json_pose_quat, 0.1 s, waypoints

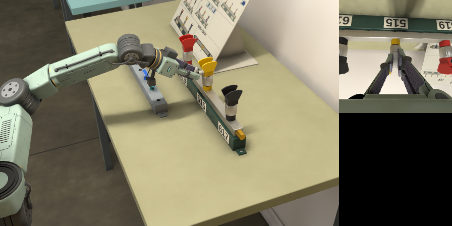R 849 285 147, 81 3 -58, -4 100 0, 10. Base. Camera 385 -839 921, 25 75 -61, 94 -35 -5
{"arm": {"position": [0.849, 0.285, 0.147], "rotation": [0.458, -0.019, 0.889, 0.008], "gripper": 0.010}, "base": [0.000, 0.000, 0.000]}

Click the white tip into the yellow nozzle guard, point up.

{"arm": {"position": [0.860, 0.285, 0.147], "rotation": [0.462, -0.020, 0.886, 0.009], "gripper": 0.000}}
